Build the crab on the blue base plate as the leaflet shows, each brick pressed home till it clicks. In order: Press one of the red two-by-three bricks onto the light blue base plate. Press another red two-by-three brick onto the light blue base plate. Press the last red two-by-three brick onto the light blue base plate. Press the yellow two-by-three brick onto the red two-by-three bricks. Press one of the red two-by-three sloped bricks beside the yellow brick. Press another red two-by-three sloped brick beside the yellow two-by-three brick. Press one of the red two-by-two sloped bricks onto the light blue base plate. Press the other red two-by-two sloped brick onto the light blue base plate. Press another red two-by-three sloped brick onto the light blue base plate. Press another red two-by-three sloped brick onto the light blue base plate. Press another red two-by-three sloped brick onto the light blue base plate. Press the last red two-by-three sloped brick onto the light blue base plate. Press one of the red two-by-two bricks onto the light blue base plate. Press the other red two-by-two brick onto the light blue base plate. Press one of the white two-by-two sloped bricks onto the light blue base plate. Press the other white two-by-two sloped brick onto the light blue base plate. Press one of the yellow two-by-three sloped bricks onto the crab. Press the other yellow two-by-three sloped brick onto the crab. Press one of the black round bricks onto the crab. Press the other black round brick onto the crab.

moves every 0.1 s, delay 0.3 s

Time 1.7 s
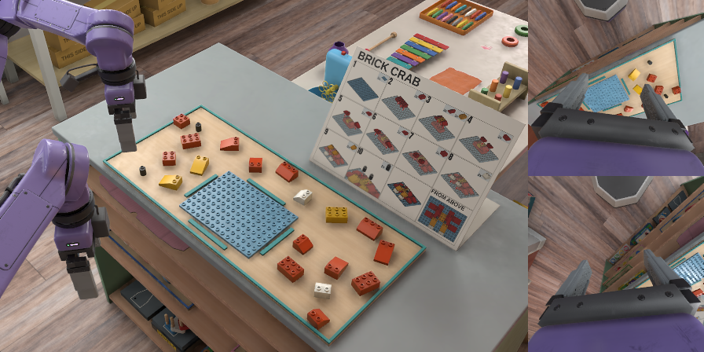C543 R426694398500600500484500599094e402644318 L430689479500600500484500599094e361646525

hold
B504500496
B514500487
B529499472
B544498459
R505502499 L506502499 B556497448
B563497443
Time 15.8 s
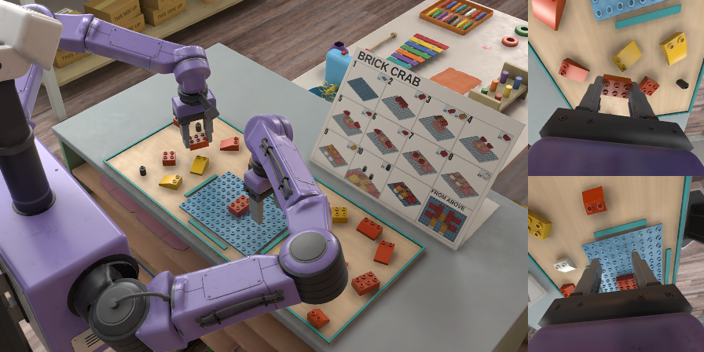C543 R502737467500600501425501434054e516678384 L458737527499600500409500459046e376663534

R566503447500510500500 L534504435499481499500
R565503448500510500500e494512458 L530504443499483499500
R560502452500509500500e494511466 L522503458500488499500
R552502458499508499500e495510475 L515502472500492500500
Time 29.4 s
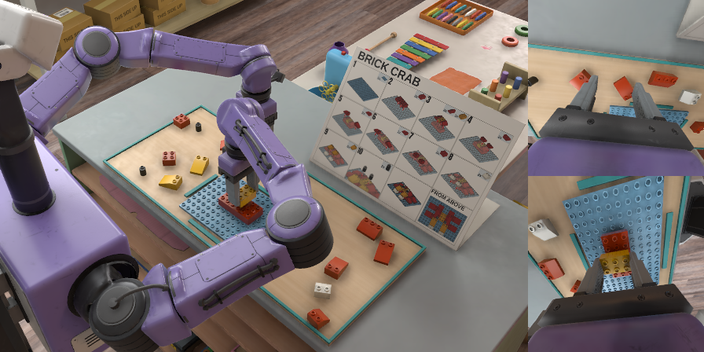C543 R485736482500600500430501429046e511675402 L492736529500600500567500425062e410669521

hold
R500500500
R500501500
R499505500
R499507500
R499508500
R500509500
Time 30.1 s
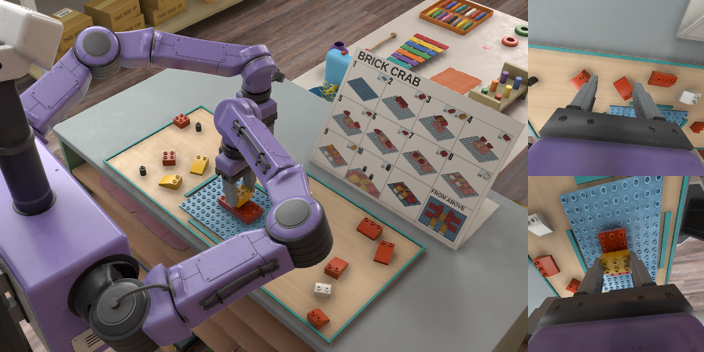C543 R484737482500600500431500427046e511676402 L492736529500600500567500425062e410669521

R500510500
R500512500
R500515500
R500513500
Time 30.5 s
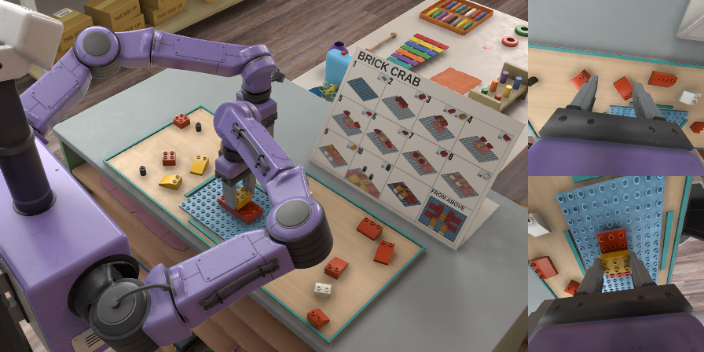C543 R483739482500600500431500427046e511677403 L492736529500600500567500425062e410669521

R500505500
R500501500
hold
R500500500
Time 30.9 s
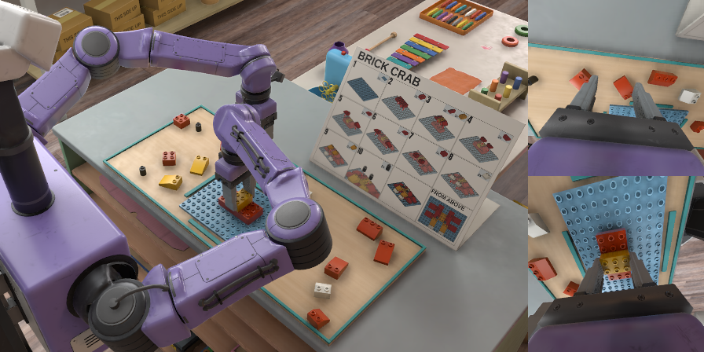C543 R483740482500600500431501427046e511677403 L492736529500600501567500425062e410669521

hold
hold
hold
R500500500500500500510
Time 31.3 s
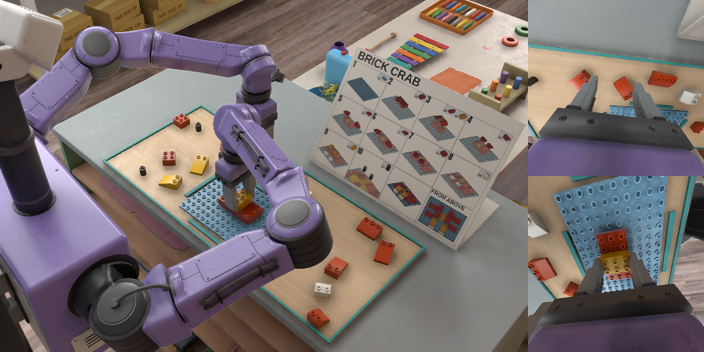C543 R483740482500600500431500427046e511677403 L492736529500600500567500425062e410669521

R500500500500500500508
hold
hold
R500499500
R500498500
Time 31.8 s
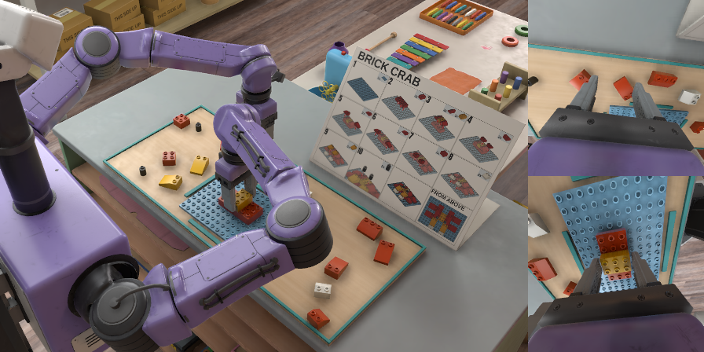C543 R483740482500600500431500427054e511677403 L492736529500600500567500425062e410669521

R501493500e500500500
R501486500e500497498
R508479498500495500500
R518473496500488500500
R535475493500477500500
R554484489500466500500e512514478
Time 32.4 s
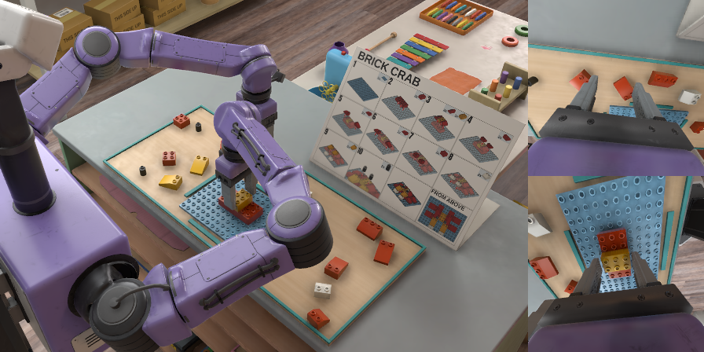C543 R484738482500600500431500427054e511677403 L492736529500600500567500425062e410669521

R569495485500457500500e515525475 L503500498
R580503483500450500500e515532475 L507501494
R585508482500447500500e512532479 L516503486
R586512482500445500500e509532482 L527504475
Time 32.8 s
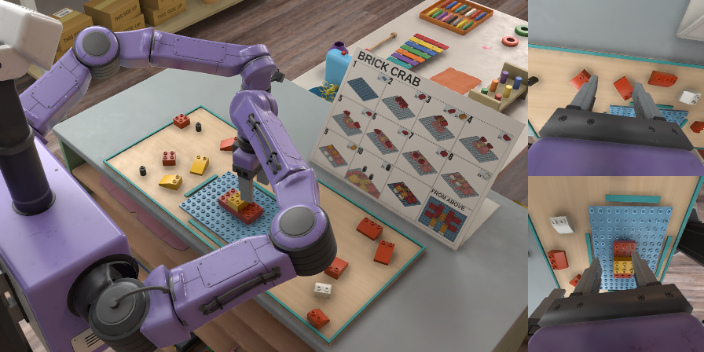C543 R495730480500600501452500413054e512676398 L492736529500600500567500425062e410669521

R587515481500445499500e507532489 L537506466
R587517481500444499500e504531494 L543507460
R583517481500447499500e502527501 L540507462
R575516483500452499500e499522507 L531506470
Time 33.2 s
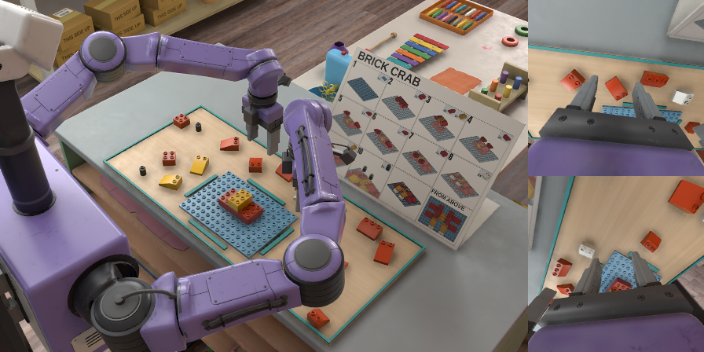C543 R520733474499600500506500400054e516686391 L497737525500600500567500425062e413670519

R560511487500461499500e498514508 L519503482
R541507492500472499500e497509507
R524504496500483499500e498506507
Re499502504
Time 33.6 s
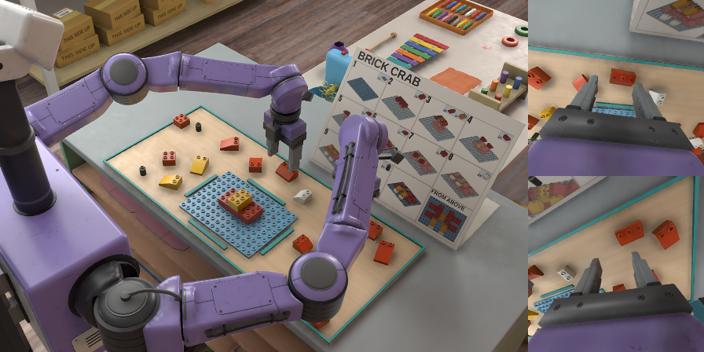C543 R546738468499600500558501419054e517695390 L509739513499600500567501425062e425676507

L500500499
hold
R500499500
hold
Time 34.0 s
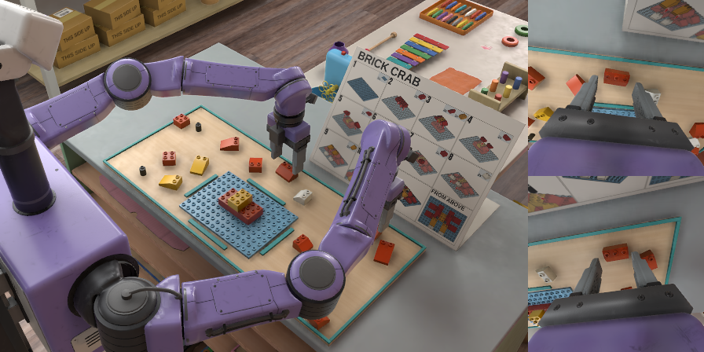C543 R554739466499600500573500432054e516697393 L511739512500600500567500425062e427677505

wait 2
L500505501
L500510502
L500515502499499500500
L500517501
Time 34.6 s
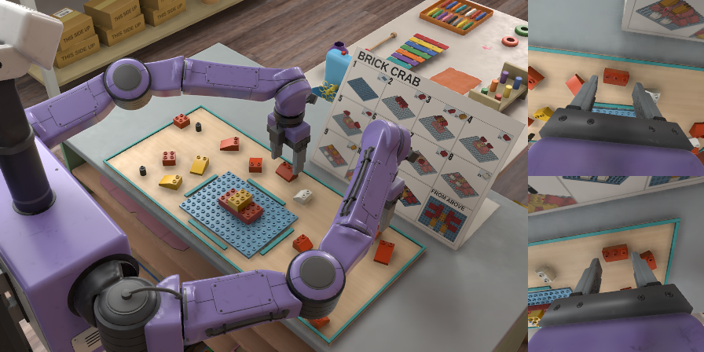C543 R555739466500600500573500432054e516697393 L511739512500600500567500425062e427677505

L500516500
L500512500
L500508500
hold
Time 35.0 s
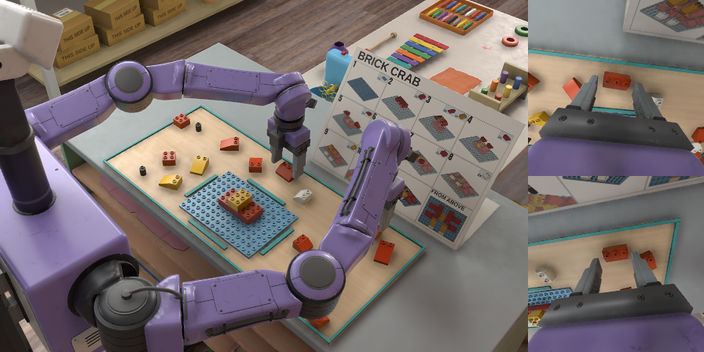C543 R555739466500600500573500432054e516697393 L511744512500600500567500426062e428679505

hold
hold
L500500500500500500460
L500500500500500500460
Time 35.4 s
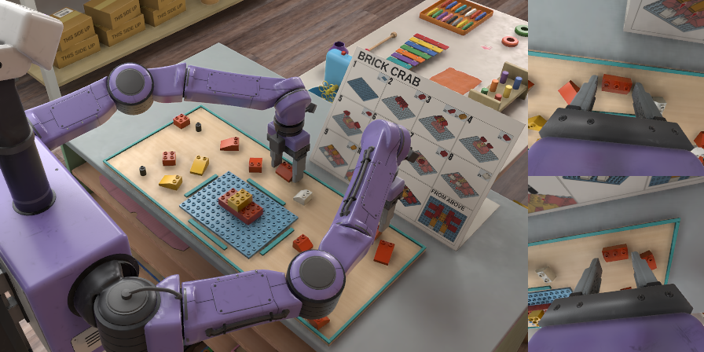C543 R555739466500600500573500432054e516697393 L511746512500600500567500426062e428681506

L500500500500500500460
L500500500500500500490
L500500500500500500490
L499500500500500500490
hold
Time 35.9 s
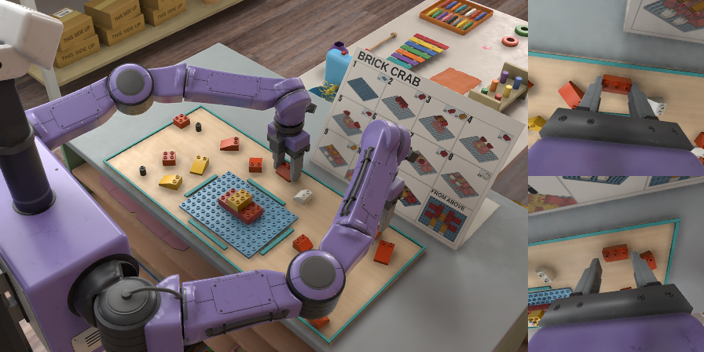C543 R555739466500600500573500432054e516697393 L511746512500600500567500426046e428681505

hold
L500500500
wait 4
L498492497500497500500
L496483493500492500500
L491467484500480500500
L486457475500468500500
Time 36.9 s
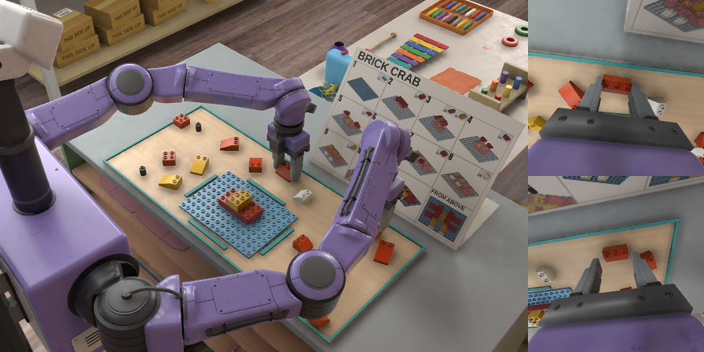C543 R555739466500600500573500432054e516697393 L511746512500600500567500426046e428681506

L480460465500455500500
L476470457500446500500
L473484453500440500500e481469504
L473493451500437500500e483473502
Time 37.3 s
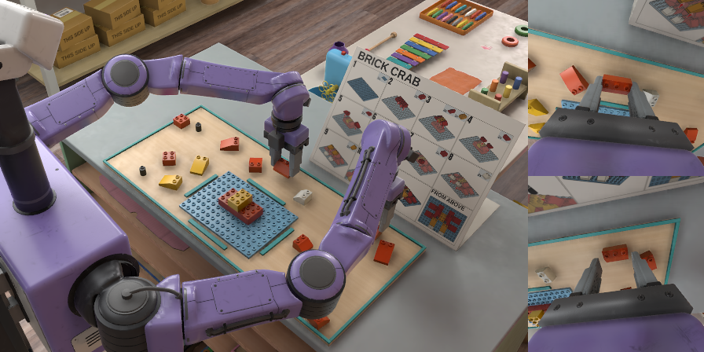C543 R555739466499600500573500432054e516697393 L509739509500600500578500438046e425675507

L472498451499436501500e486477499
L472500451499437501500
L474500455499442501500
L478501461499449500500
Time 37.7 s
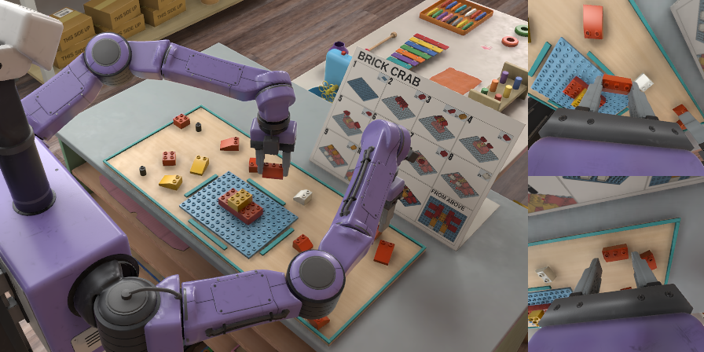C543 R555739466499600500573500432054e516697393 L501731495501600501600499493046e419664509

L484504471500462500500
L489507481500474500500
L494507490
hold
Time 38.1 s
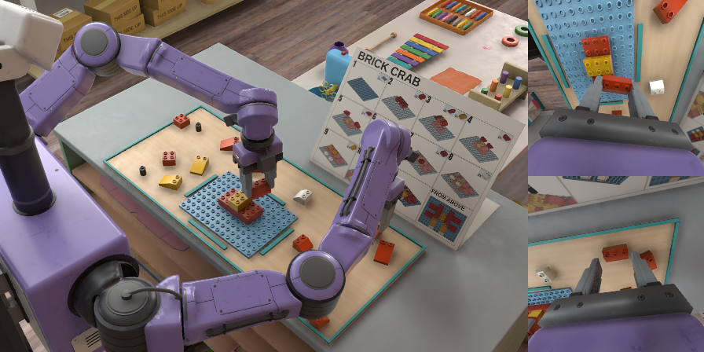C543 R555739466500600500573500432054e516697393 L493731481500600501584499555046e415658508

L499502498499498500500
hold
hold
hold
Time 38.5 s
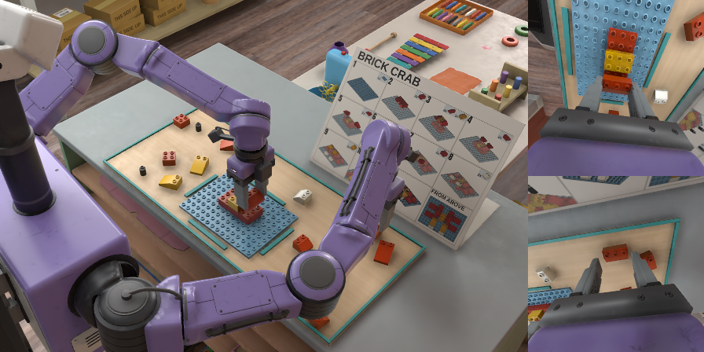C543 R555739466500600500573500432054e516697393 L490733476500600501569499572046e415657508

R500505500 L498507501
R501511501 L497513502500499500500
R501516501 L497516503
R500517501 L498513502
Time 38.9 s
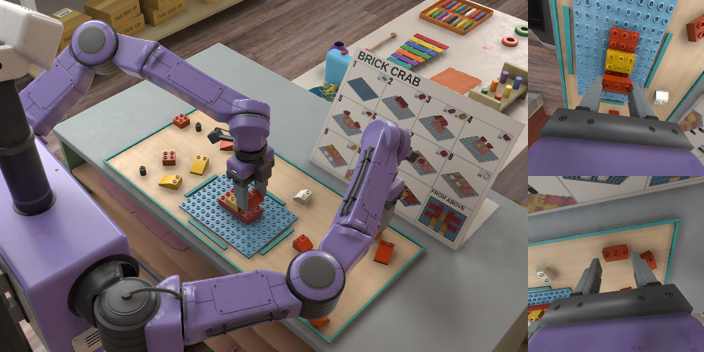C543 R555739466500600500573500432054e516697393 L490733476500600500569500572046e415657508

R500515500 L498510501
R500512500 L499508500
R500508499 L499509500
R499505500501500500460 L500511500
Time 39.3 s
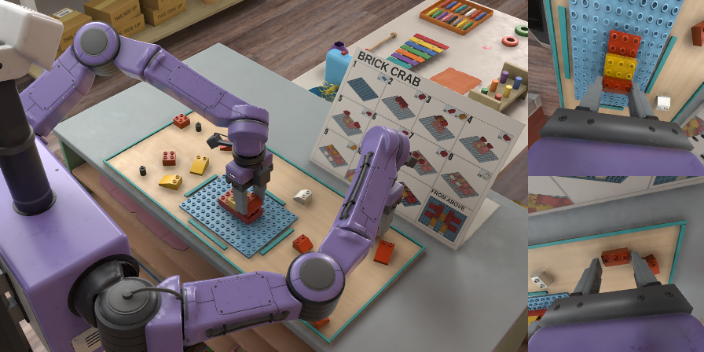C543 R555744466499600500573500432054e516699393 L489738477500600500568500573046e415659509

R500502500500500500460 L500514500
R501501500500500500460 L500516500
R502501501500500500490 L500510500
R501501501500500500490 L500502500
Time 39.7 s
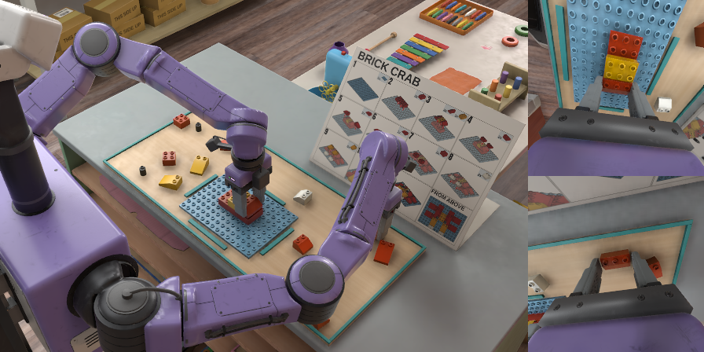C543 R554746466500600500573500432047e516700392 L489739476501600500568499573046e416660509

R501501501500500500490 L500500500
hold
hold
hold
hold
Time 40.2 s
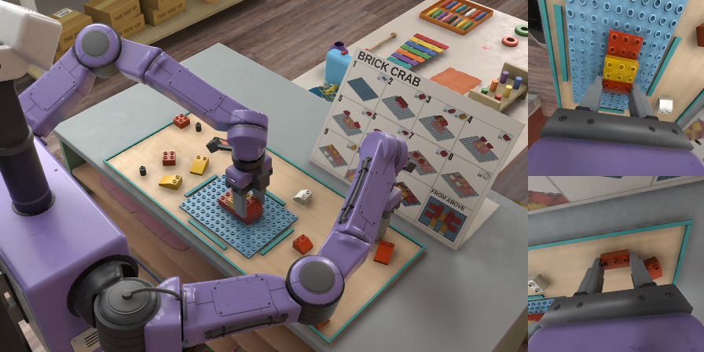C543 R555746466500600500573500432046e516700392 L489740477501600500568499573046e416660509

hold
L500500500500500501510
L500500500500500501508
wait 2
L500499500
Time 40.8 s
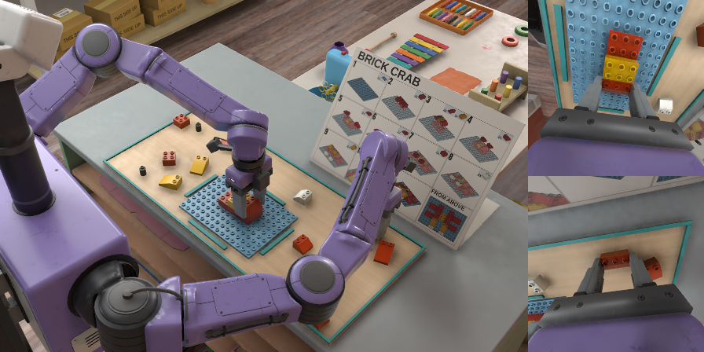C543 R555746466500600500573500432046e516700392 L489740476500600500568500573056e416660509

L500498500
R500497500 L500493501
R499489500500501500500 L500486502
R493476502500504500500e500491499 L498481507500503500500
R482461505500510500500e501483499 L494478516500507500500
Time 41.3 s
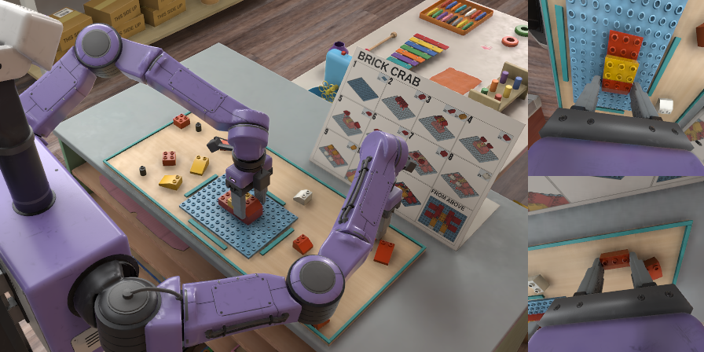C543 R555746466500600500573500432046e516700392 L489740476500600500568500573054e416660509

R467457509500519500500e501479498 L489482530500512500500e489493508
R450465513500529500500e501477496 L484488547500518500500e474495522
R436478517500537500500e500479497 L480496561500523500500e469499528
R427490519500542500500e499480499 L477501570500527499500
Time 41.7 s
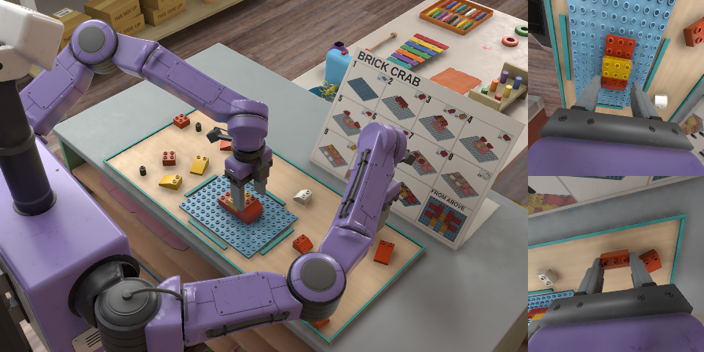C543 R552739467500600500569500428046e517698392 L488734479500600500571500570054e414658510

R422496521500545501500e497479506 L476504574500529500492
R419500521500546501500e495479512 L475506575500530500500
R419500521500547501500e493479516 L475506575500530500500
R419501520500547501500e490476523 L475507575500530500500
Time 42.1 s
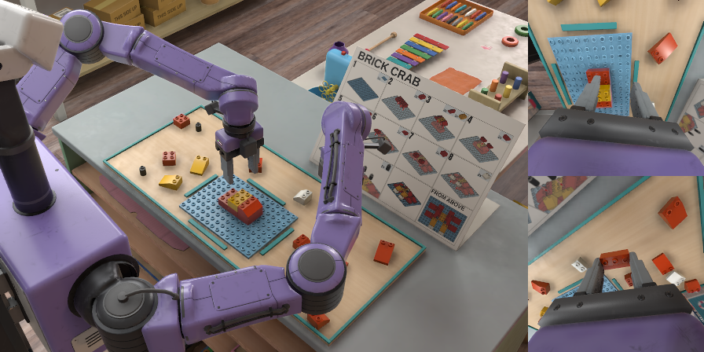C543 R533731473501600501537500407046e517691391 L483733498500600500586500551054e405657517

R419501521500547501500e487475526 L477507572501528500500
R419501521500546501500e483473531 L479506565501526500500
R423501519500544501500e481474532 L483505552501521500500
R430500517500540501500e480476530 L487503537501515500500
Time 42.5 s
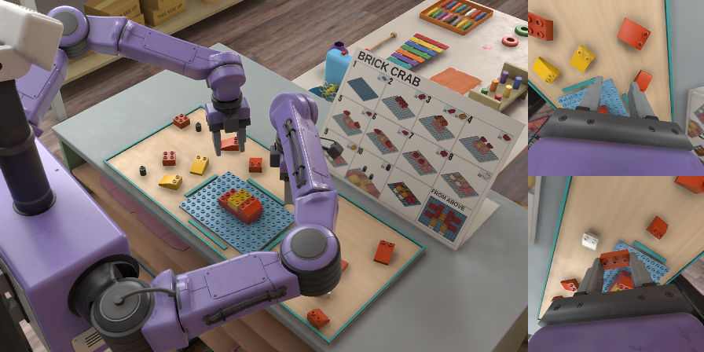C543 R509731479501600500488500401046e515684395 L476734521500600499598500521046e395660526

R444502513500533501500e482482526 L492502522
R461506510500523501500 L496501511500504500500
R477507506500514501500
R489506503
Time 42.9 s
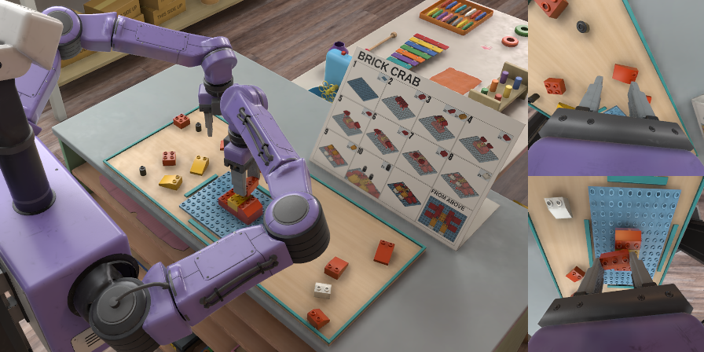C543 R485731486501600500444500417046e510676404 L470736538501600500600499499046e389662530

hold
hold
hold
hold
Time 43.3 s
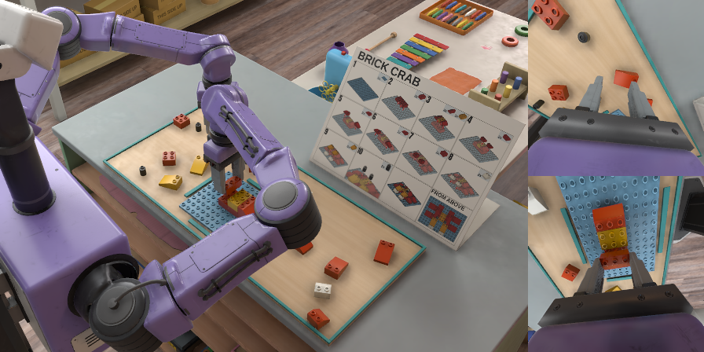C543 R477733488500600500431500427046e506673409 L470736539500600500600500496046e388663531

R501506499
R501512498
R502514497
R502513497
R501509498
R501508499
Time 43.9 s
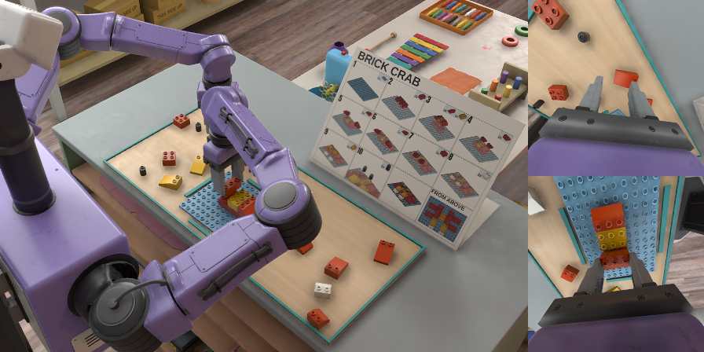C543 R477735488500600500431500427046e506674410 L470736539501600500600499496046e388663531

R500509500
R500511500
R500513500
R500515500
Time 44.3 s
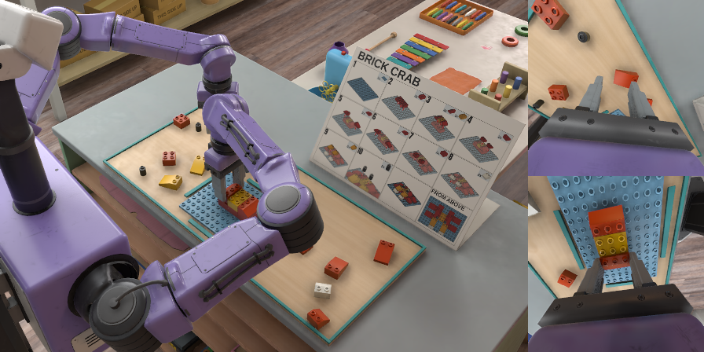C543 R477738487500600500431500427046e507675409 L470736539500600500600499496046e388663531

R500509500e501506501
R500502500e501504500
R500500500
hold
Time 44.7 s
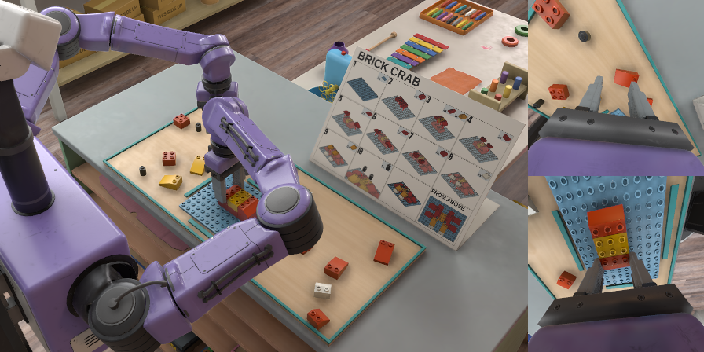C543 R477740487500600500431500427046e507676409 L470736539501600500600499496046e388663531

hold
hold
hold
R500500500500500500510
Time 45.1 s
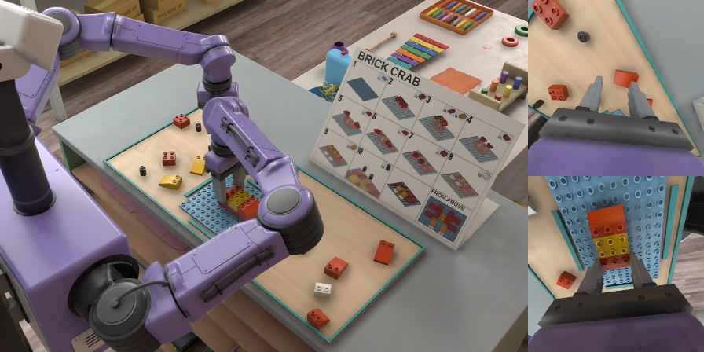C543 R477740487500600500431500427046e507676409 L470736539500600500600500496046e388663531

R500500500500500500508
hold
hold
hold
R500498500
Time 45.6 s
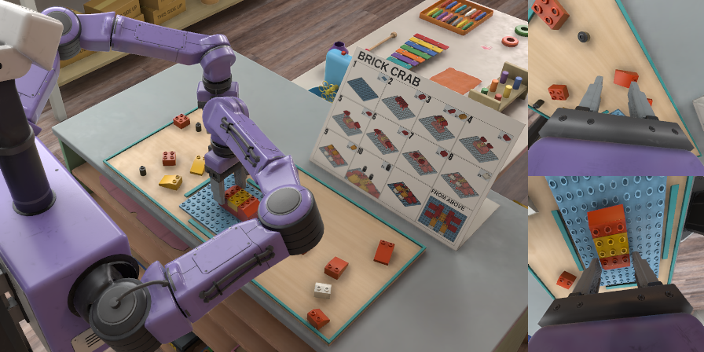C543 R477740487500600500431500427055e507676409 L470736539501600500600499496046e388663531

R500496499
R504490497
R509482492
R522470483
R535463473e512487464
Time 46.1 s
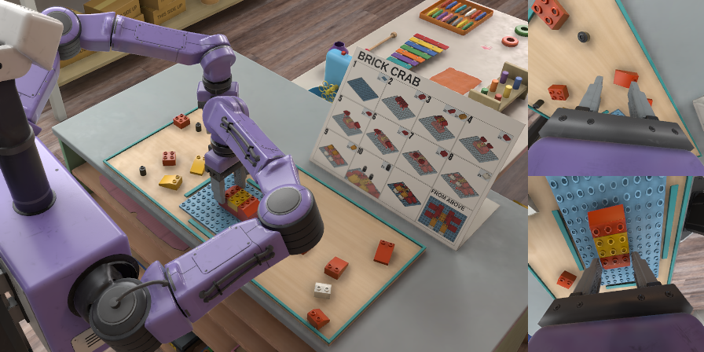C543 R477739487500600500431500427054e507676409 L470736539500600500600500496046e388663531

R549468461e517492451
R559481453500501500492e519501443
R566500448e519511439
R567515447499501500500e517519439
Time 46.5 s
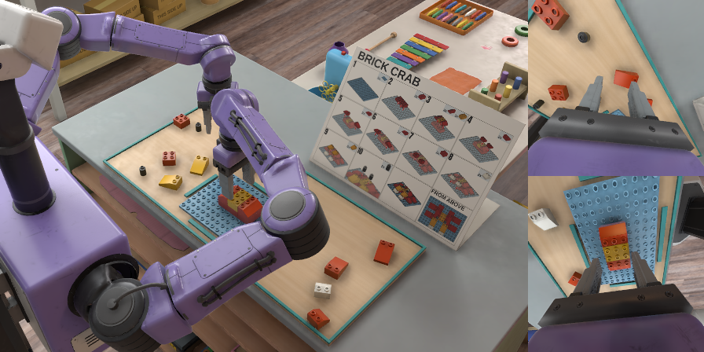C543 R484730482500600500431500427054e509672403 L470736539501600500600499496046e388663531

R563527450499501500500e514526444
R555532456
R541530467
R527522478
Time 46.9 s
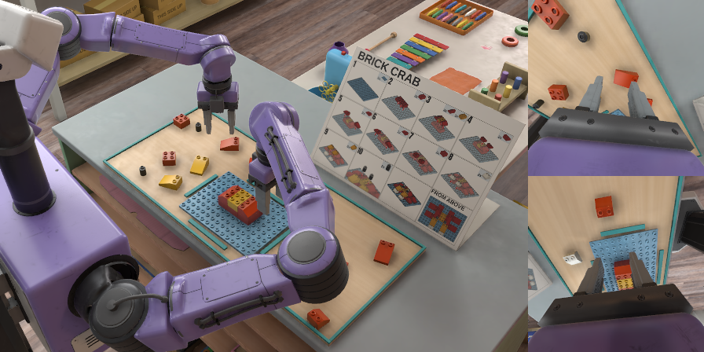C543 R504730466500600501431501428046e515674385 L470736539501600500600499496046e388663531

R514513488 L500500500
hold
hold
hold
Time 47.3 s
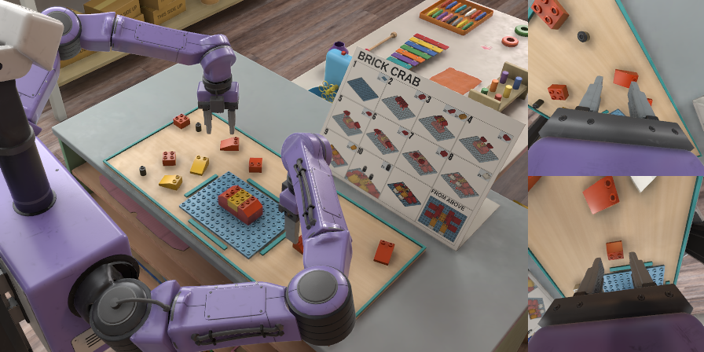C543 R517738456500600500430500428046e517681372 L470736539500600500600500496046e388663531

hold
R501505500500502500500
R501510500500504500500
R501515499
R501517499
